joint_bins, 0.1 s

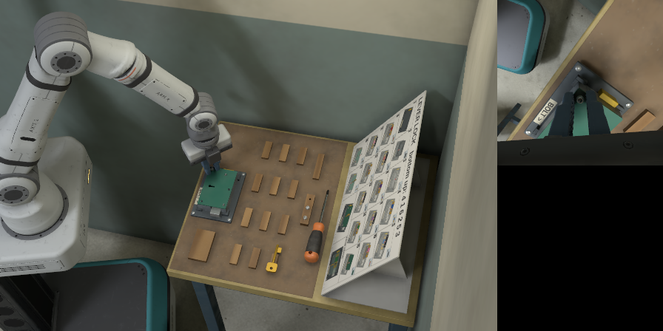R joints -12 27 122 0 31 -102, 489 92 50, -1 0 -100, 91 41 -1, 14. Torso joints 516. Base. Camera 645 -918 1544, -4 56 -83, 100 -6 -8

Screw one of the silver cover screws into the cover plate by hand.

128 128 128 127 128 86 32 128 128 128 128
